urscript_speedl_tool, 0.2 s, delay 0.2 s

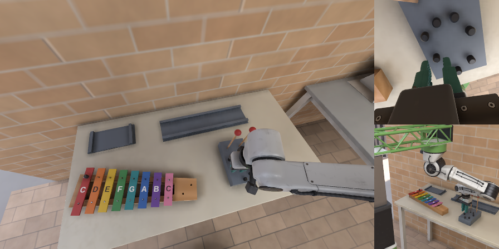R 191 556 132, 0 100 0, 100 0 1, 22. Base. Camera 1423, 0 86 51, 100 0 0

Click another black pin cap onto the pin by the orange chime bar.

speedl(in_tool([0.005, 0.004, 0.070, 0.00, 0.00, 0.00]), a=5)
rq_move(194)
set_base([0.000, 0.000, 0.00])
